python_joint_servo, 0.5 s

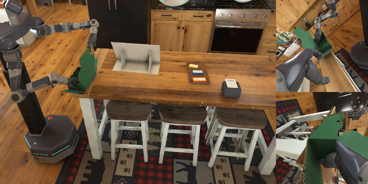R joints 77 23 -90 108 47 -58 -84, 483 -120 17, 66 -5 -75, 6 100 -2, 18, tips 18 44 123, 20 57 122, 4 99 126, -12 99 122, -27 99 105. L joints 61 76 -72 64 115 -99 -86, 479 318 142, 0 -15 -99, 4 99 -15, 72, tips 14 -4 124, 24 -90 125, 6 -91 125, -10 -40 66, -22 -39 60. Torso joints 656. Base. Camera 1146 -1553 1170, -10 78 -62, 99 11 -2
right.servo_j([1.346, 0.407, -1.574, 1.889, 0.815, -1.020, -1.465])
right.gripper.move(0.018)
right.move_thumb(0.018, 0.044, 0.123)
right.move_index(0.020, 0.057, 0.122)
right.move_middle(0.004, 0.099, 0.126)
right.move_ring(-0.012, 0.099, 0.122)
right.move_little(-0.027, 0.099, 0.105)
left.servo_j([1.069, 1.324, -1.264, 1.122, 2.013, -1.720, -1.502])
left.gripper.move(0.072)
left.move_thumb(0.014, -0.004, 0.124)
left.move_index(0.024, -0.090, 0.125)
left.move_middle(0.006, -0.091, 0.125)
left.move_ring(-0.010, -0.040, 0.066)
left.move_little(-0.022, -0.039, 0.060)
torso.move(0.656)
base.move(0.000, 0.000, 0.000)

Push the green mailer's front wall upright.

right.servo_j([1.358, 0.400, -1.592, 1.877, 0.812, -1.009, -1.484])
right.gripper.move(0.004)
right.move_thumb(0.022, 0.068, 0.111)
right.move_index(0.020, 0.041, 0.113)
right.move_middle(0.004, 0.098, 0.125)
left.servo_j([1.043, 1.168, -1.328, 1.014, 1.953, -1.661, -1.674])
left.move_thumb(0.015, -0.004, 0.124)
left.move_little(-0.021, -0.039, 0.060)
